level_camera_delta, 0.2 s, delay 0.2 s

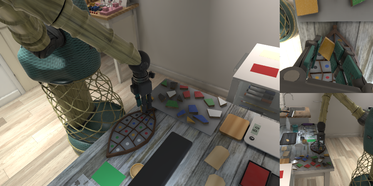R -39 600 611, 0 100 1, 54 0 -84, 31. Camera 668, -6 65 75, 100 10 0

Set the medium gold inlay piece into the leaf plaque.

R454503400499457501494
